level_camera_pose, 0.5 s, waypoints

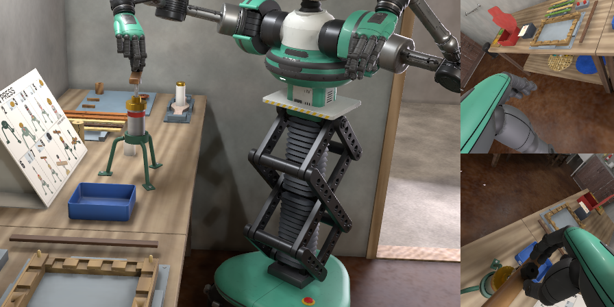R -242 340 1561, 0 100 0, 41 0 -91, 32, tips 15 23 124, 24 70 126, 7 70 125, -10 41 65, -21 39 60. L 323 274 1326, 0 100 0, 65 0 76, 96, tips 15 12 123, 21 -106 124, 4 -106 125, -13 -107 122, -28 -104 102. Base. Camera 1472, 2 35 94, 100 -5 0
R439585640500600500541500409032t500500500i500500500m500500500r500500500l500500500 L581569582500600500565500576096t500500500i500500500m500500500r500500500l500500500 B500500500

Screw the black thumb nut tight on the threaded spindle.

R440585640500600500586500449032m499501500l501500499
